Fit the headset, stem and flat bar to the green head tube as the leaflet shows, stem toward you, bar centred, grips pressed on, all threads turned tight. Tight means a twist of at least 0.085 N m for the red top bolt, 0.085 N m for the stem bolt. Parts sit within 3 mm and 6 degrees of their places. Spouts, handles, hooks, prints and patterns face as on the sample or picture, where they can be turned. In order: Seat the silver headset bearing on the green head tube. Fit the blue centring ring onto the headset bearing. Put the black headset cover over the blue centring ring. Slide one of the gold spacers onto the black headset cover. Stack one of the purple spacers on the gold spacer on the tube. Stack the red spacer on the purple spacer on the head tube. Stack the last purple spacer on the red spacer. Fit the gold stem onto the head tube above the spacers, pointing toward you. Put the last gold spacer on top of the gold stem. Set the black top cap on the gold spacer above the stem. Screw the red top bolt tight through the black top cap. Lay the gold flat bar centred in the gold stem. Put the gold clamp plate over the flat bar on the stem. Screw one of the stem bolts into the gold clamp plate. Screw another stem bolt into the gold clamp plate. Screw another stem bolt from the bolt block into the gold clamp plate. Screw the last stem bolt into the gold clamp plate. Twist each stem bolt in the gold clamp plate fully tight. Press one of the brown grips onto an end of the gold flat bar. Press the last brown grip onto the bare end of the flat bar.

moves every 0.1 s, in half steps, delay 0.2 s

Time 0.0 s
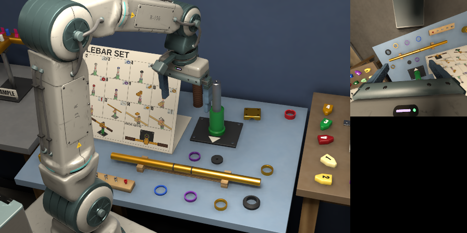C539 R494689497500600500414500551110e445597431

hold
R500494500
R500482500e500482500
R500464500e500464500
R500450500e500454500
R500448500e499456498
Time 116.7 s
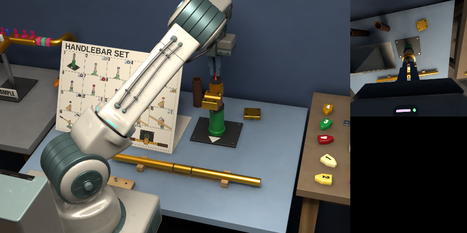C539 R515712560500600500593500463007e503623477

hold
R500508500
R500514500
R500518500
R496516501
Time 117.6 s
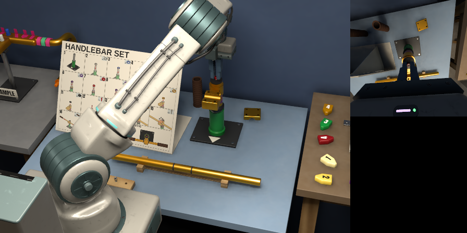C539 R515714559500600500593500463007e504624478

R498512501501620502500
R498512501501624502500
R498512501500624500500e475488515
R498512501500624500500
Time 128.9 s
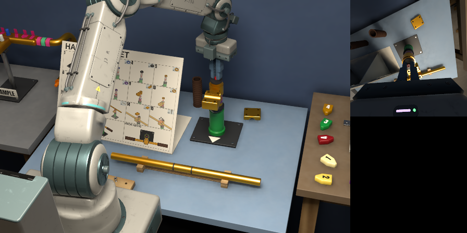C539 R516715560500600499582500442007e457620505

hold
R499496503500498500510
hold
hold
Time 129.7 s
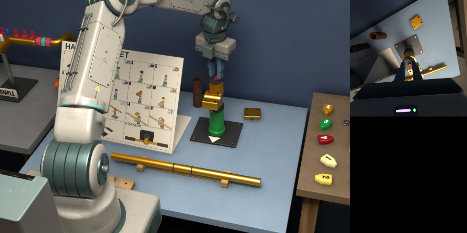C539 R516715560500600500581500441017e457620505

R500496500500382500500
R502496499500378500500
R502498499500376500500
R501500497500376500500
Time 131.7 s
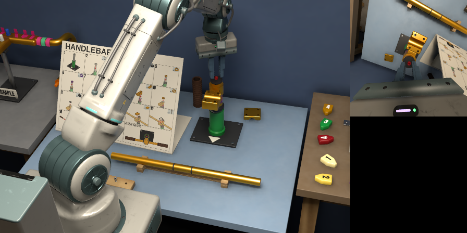C539 R516714560500600500405500469017e486615487

R499502498500376500500
R501502497498376501500
R500500500498376501500e536518482
R499500503500378500500
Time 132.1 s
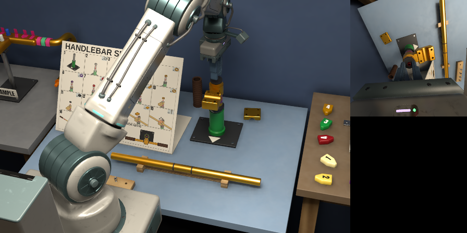C539 R516714560500600500474500403017e494618483

R500502500500378500500
R500502500500376500500
R500504500498376501500
R500502500498384501500
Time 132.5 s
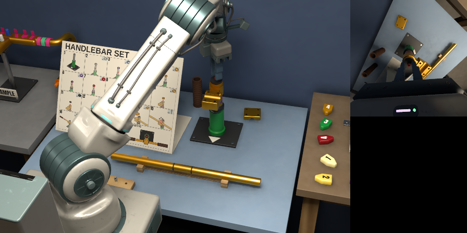C539 R516714560500600500548500413017e499621480

R500502500500426500500
R500500500500472500500
hold
hold
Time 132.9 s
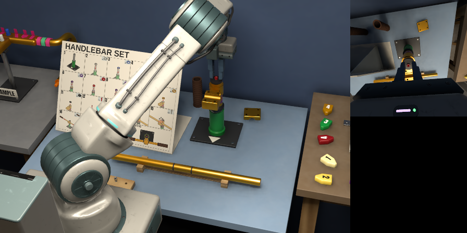C539 R516715560500600500596500471017e504625478

R500500500500500500482
hold
R502500499
hold
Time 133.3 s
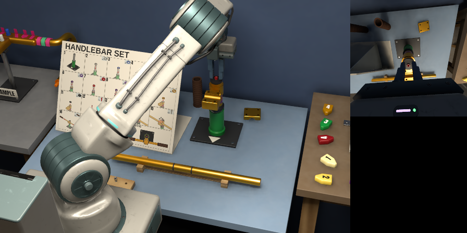C539 R516715560500600500596500472009e504625478

R502500499500508500500
R502500499500550500500
R502500499500594500500
R502500499502618499500
R502500499502624499500
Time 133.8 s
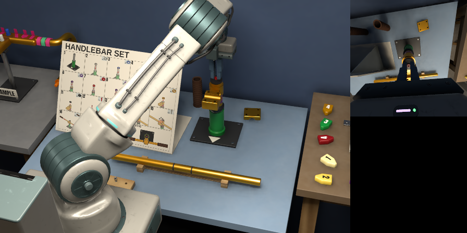C539 R516715560500600500591500459008e503624478

R500500500500624500500e473484513
R498500501500624500500
R499500503500622500500
R499500503499622498500
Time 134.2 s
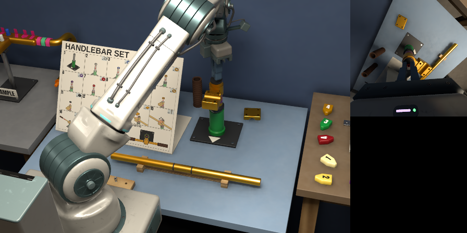C539 R516715560499600500517500402008e496619482

R499500503500624500500
R499498504502624499500
R500498506502624499500
R500498506502624499500
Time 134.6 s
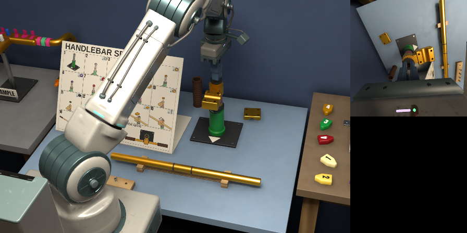C539 R516715559499600499435499424008e489617485

R500498506502624499500
R501498508501622497500
R501498508501622497500
R501498508503624497500e473494513
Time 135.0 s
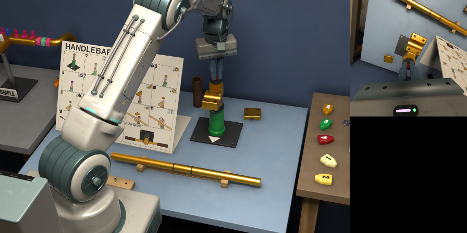C539 R515715559499600499400499502008e483615489

R503498508504624499500
R503498509504624499500
R503498508503624497500
R503498508503624497500
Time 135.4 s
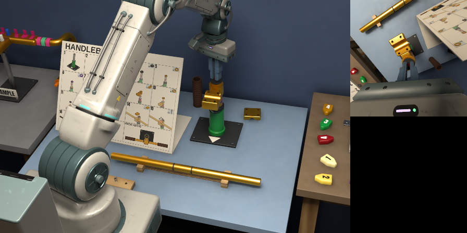C539 R515715559499600499430500571007e479615491

R504498507503624497500
R506498506502624499500
R506498504502622499500
R506498504501622497500
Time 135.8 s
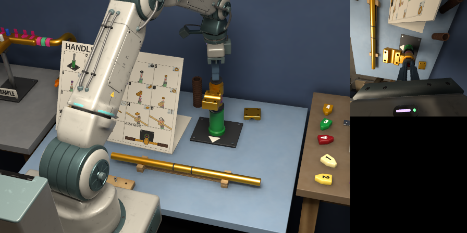C539 R515715560499600499511501599007e472615495

R505498503501624497500
R503498503501624497500
R503498503501624497500
R503498501501624497500
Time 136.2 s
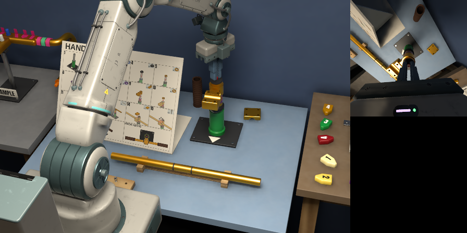C539 R515715560499600500589501545007e464617500

R503498501500624500500
R499498503500614500500
R499498503500574500500
hold
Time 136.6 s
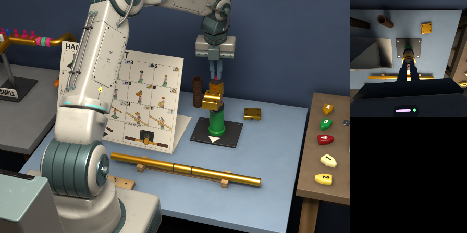C539 R516715560500600500595500470007e460619503

hold
R499496503500500500500
hold
hold
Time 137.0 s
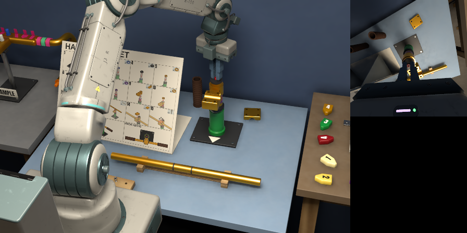C539 R516715560500600500580500440007e457620505

R499496503502498499510
hold
hold
hold
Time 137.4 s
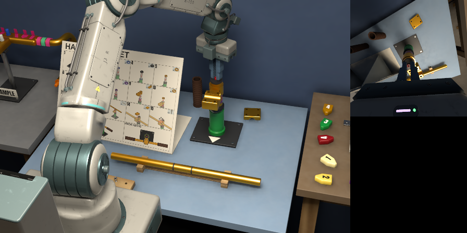C539 R516715560500600500580500440018e457620505

R499502498500492500500
R499500498500450500500
R501498497497406499500
R504496499499382498500
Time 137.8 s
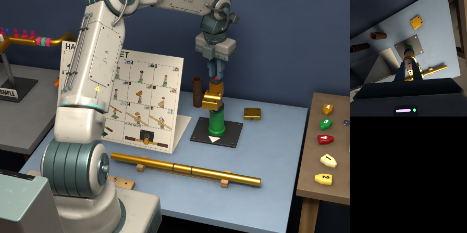C539 R515715560500600500583500445017e458619504

R502498499500376500500
R500498500498376501500
R500498500498376501500
R500500500500376500500
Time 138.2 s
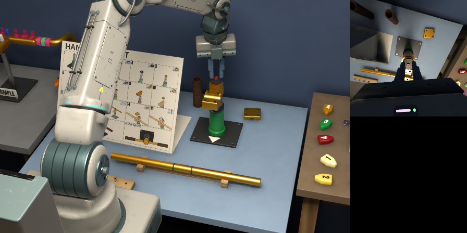C539 R516714560500600500597500524017e464616500

R502500499500376500500
R500500500500376500500
R498500501498376501500
R497500499498378501500e537496477
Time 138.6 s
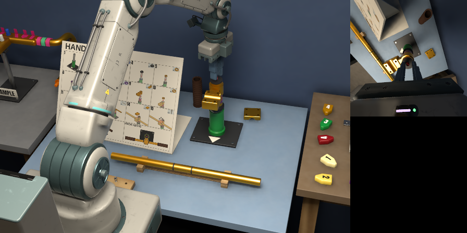C539 R516714560500600500542500591017e470615496

R500500500500378500500
R502500499500376500500
R502500499500376500500
R500500500498376501500
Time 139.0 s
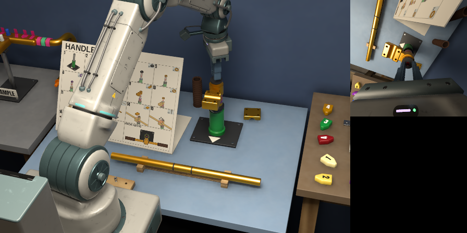C539 R516714560500600500457500590017e477614492

R499500498498378501500
R500500500500378500500
R499500498500376500500
R502500499500376500500
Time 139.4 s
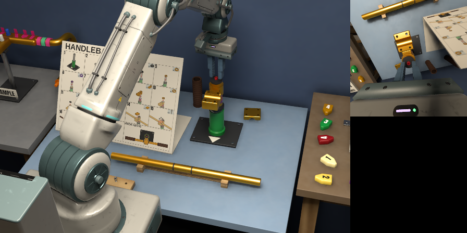C539 R516714560500600500403500524017e483615488

R502502499498376501500
R500502500497376499500
R500500500499376498500
R497500499500378500500
